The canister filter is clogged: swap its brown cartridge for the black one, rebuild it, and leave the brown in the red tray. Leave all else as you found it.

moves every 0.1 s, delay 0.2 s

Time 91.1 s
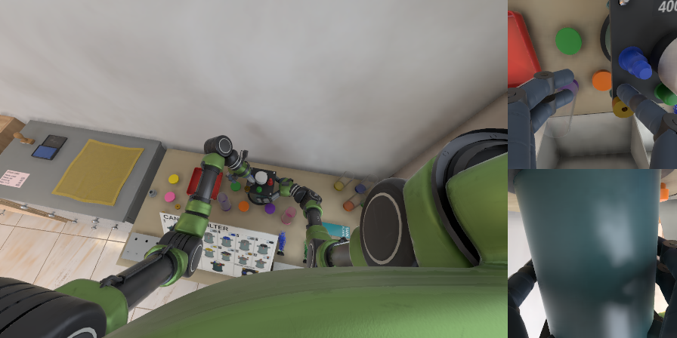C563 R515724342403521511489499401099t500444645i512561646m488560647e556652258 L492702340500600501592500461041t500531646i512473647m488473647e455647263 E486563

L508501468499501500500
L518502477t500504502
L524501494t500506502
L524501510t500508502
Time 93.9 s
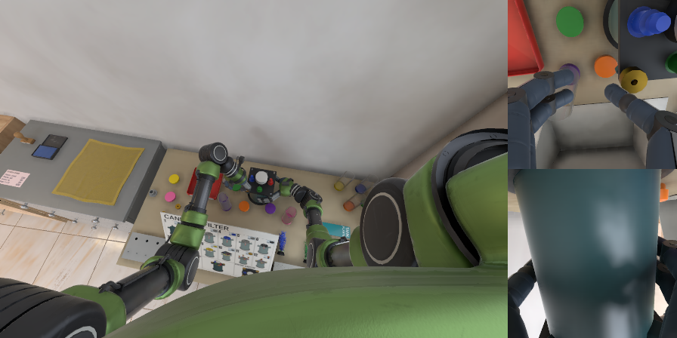C563 R516724342403521510489500401099t500444645i512561646m488560647e557652259 L491701332501600500592499460031t500521643i512473647m488473647e455649257 E486563

L516500524t500508502
L506499534t500506501
L492500531
L482500522t500496500
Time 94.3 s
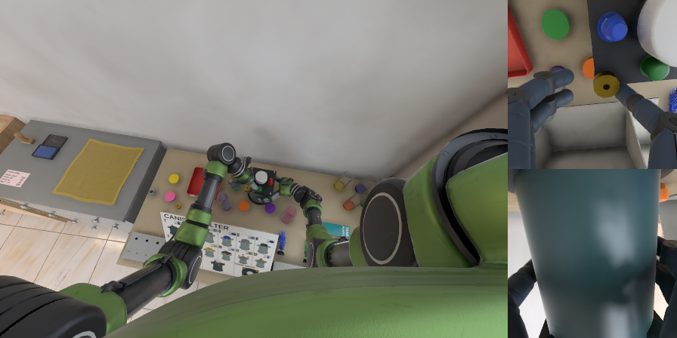C563 R516724343403521511489500401099t500444645i512561646m488560647e556652260 L497701334500600499591499459043t500533646i512473647m488473647e456649258 E486563

L477500505t500494500
L477500490t500492499
L485500476t500492499
L494501466t500494499
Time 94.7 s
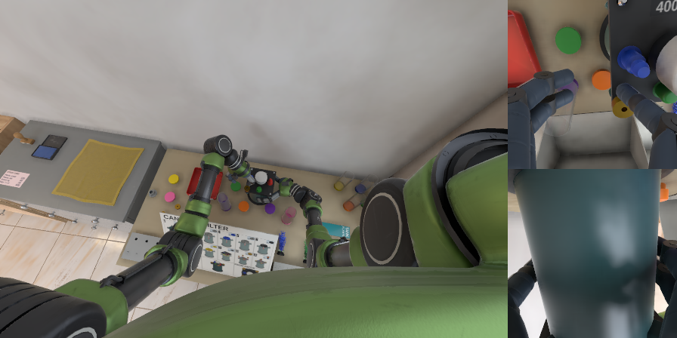C563 R515724342403521510489499401099t500444645i512561646m488560647e556652258 L492701340501600501592499461041t500531646i512473647m488473647e456647263 E486563

L508501468
L519501477t500505501
L524501495t500507501
L523501511t500506501
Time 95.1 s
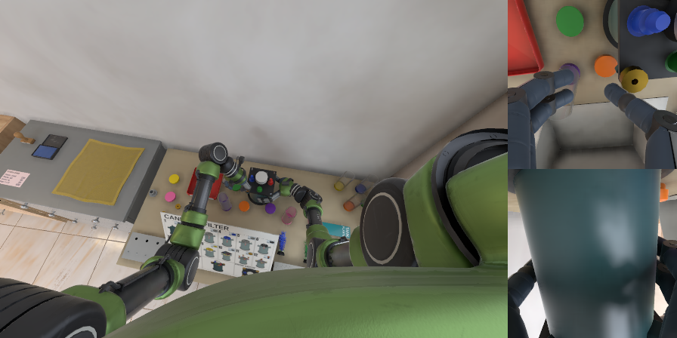C563 R516724342403521510489500401099t500444645i512561646m488560647e557652259 L491701332501600500592499460031t500521644i512473647m488473647e455649257 E486563

L515501524t500504500
L504500532t500501500
L491501529
L481501521t500495500
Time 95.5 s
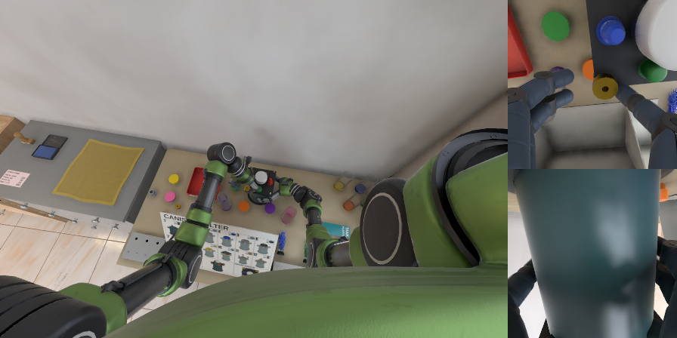C563 R515724342403521510489499401099t500444645i512561646m488560647e556652259 L497701334500600500591500460043t500533646i512473647m488473647e456648258 E486563

L477501504t500495500
L478500489t500495499
L486500476
L496501468
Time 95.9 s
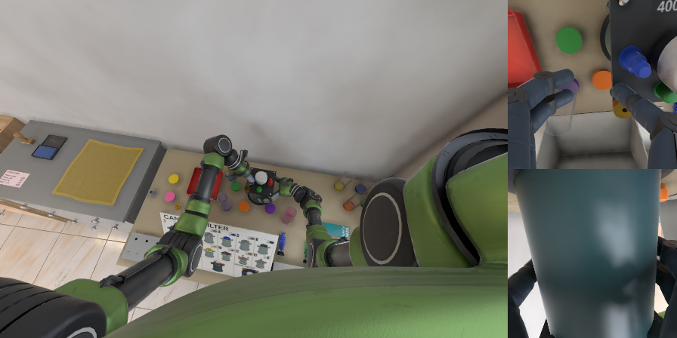C563 R515724342403521510489499401099t500444645i512561646m488560647e556652259 L492701340501600500592499460038t500528646i512473647m488473647e456646264 E486563

L509501470t500503501
L520502478t500506502
L530501493t500508502
L534500505t500508502
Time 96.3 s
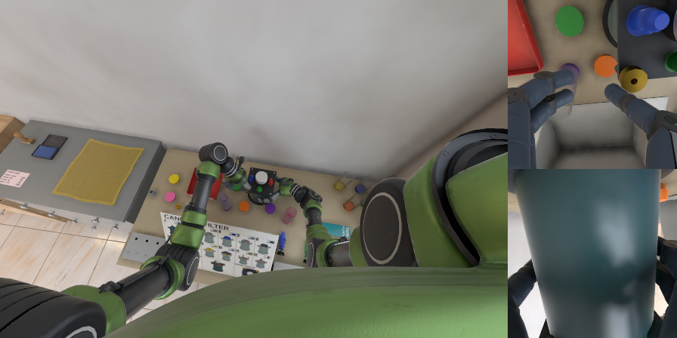C563 R516724342403521510489500401099t500444645i512561646m488560647e557652259 L492701331500600500592499460033t500523644i512473647m488473647e455649255 E486563

L527500509t500505501
Lt500502500
Lt500499500
hold
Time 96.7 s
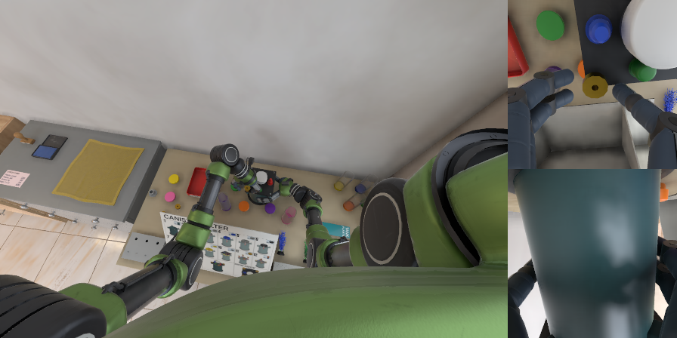C563 R515724342403521510489499401099t500444645i512561646m488560647e556652259 L500701332500600500592500460040t500530646i512473647m488473647e457648257 E486563

Lt500498500
hold
L496500508
L488500521
L480500528
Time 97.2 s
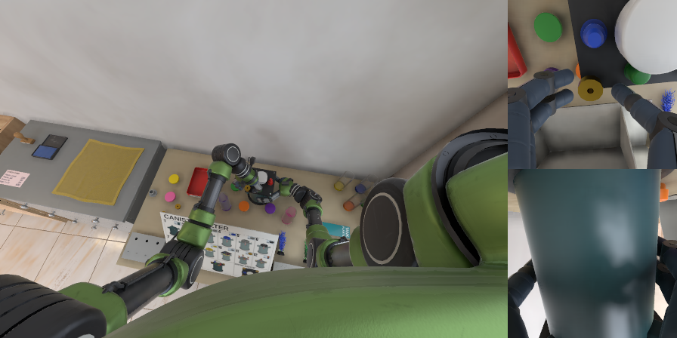C563 R516724342403521510489499401099t500444645i512561646m488560647e556652259 L501701332500600500592500460039t500529646i512473647m488473647e457648258 E486563

L475501526
L474501513
L475501496t500497499
L482500482
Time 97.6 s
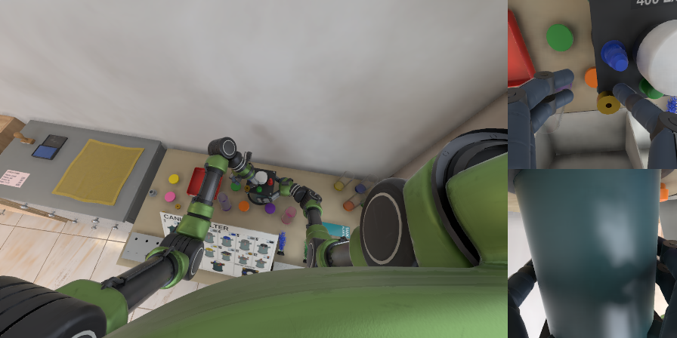C563 R515724342403521510489499401099t500444645i512561646m488560647e556652259 L495701339501600500592499460040t500530646i512473647m488473647e456647264 E486563

L491500471
L503501469
L515501474t500505501
L522501487t500507501
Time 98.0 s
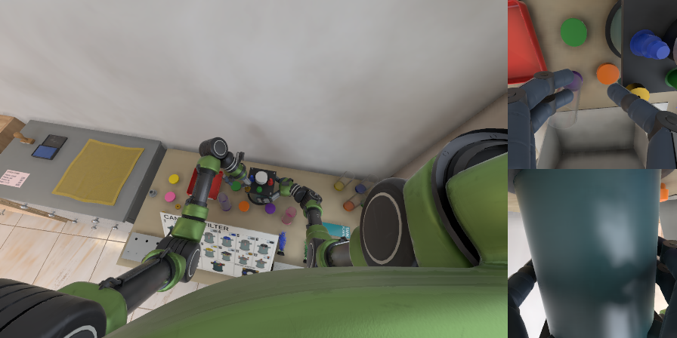C563 R516724342403521510489499401099t500444645i512561646m488560647e557652259 L490701335501600500592499460033t500523644i512473647m488473647e454649257 E486563

L525501503t500508502
L519501518t500505501
L510501529
L497501531
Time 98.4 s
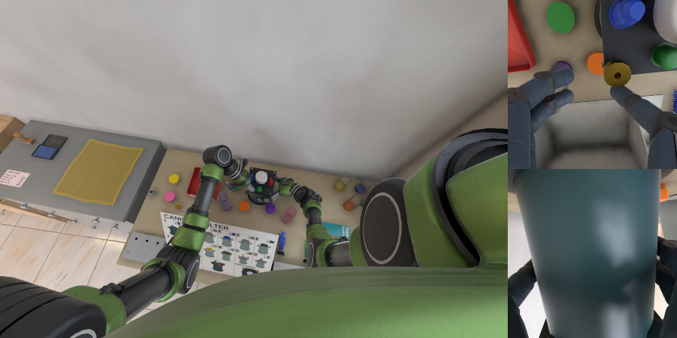C563 R516724343403521510489499401099t500444645i512561646m488560647e556652259 L494701331500600500592500460039t500529645i512473647m488473647e455649255 E486563

L486501526t500497500
L478501513t500494500
L476501496t500494499
L481500482t500495499
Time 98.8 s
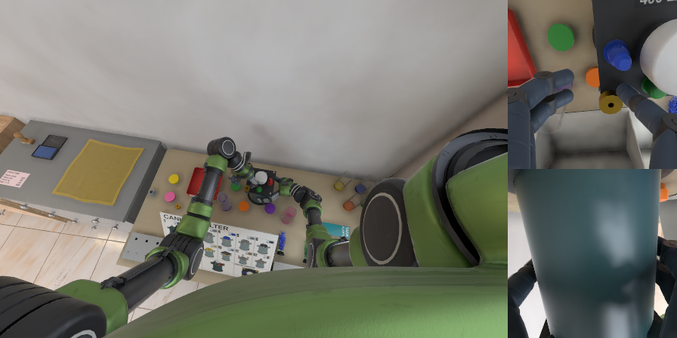C563 R515724342403521510489499401099t500444645i512561646m488560647e556652259 L496701339500600500592499460044t500534646i512473647m488473647e457647263 E486563

L490500471t500497499
L503501469
L515501474t500504501
L525501485t500506502
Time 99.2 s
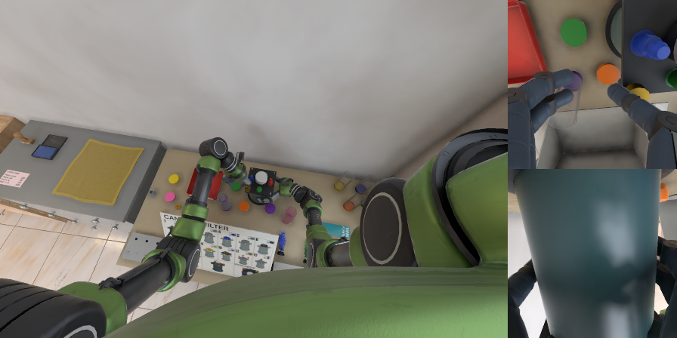C563 R516724342403521510489499401099t500444645i512561646m488560647e557652259 L490701335501600500592499460033t500523644i512473647m488473647e454649257 E486563

L533501499t500507502
L531501507t500506501
L521500508
Lt500501500
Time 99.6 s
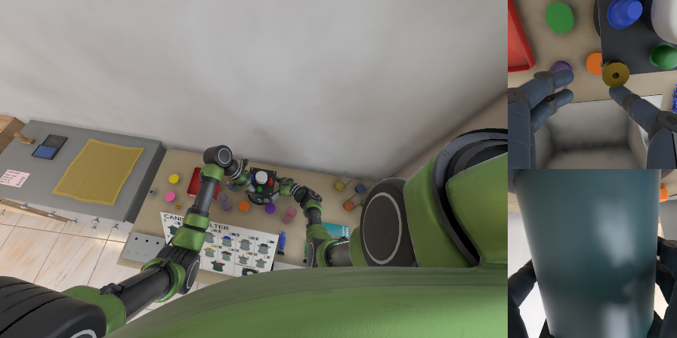C563 R516724342403521510489499401099t500444645i512561646m488560647e556652259 L497701331500600500592500460038t500528646i512473647m488473647e456649257 E486563

Lt500498500
hold
hold
L493500514
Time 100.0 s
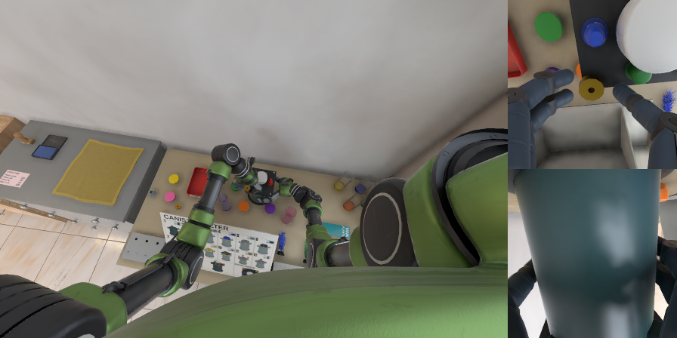C563 R516724342403521510489499401099t500444645i512561646m488560647e556652259 L500701332500600500592500460039t500529646i512473647m488473647e457648258 E486563

L485501526
L478500530
L474501522
L474501505
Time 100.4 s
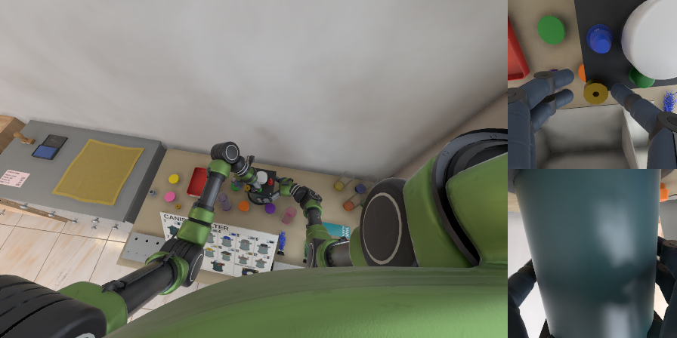C563 R515724342403521510489499401099t500444645i512561646m488560647e556652259 L499701335500600500592500460038t500528646i512473647m488473647e457648260 E486563

L477501489
L486500476t500498499
L496501469
L509501471t500504500
